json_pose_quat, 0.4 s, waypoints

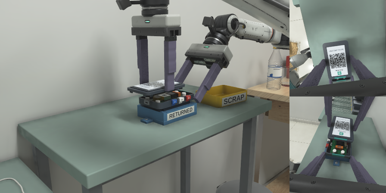R 457 -5 45, 19 68 -70, 96 -26 0, 83. L 486 100 96, 0 0 -100, 96 -27 0, 83. Base. Camera 98 722 257, 54 -80 -26, -83 -56 -3
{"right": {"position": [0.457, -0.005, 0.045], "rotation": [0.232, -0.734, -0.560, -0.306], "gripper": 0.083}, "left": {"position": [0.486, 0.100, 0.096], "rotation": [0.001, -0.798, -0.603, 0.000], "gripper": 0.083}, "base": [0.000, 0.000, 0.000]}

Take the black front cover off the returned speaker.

{"right": {"position": [0.456, -0.004, 0.045], "rotation": [0.232, -0.735, -0.560, -0.304], "gripper": 0.075}, "left": {"position": [0.511, 0.187, 0.095], "gripper": 0.075}}
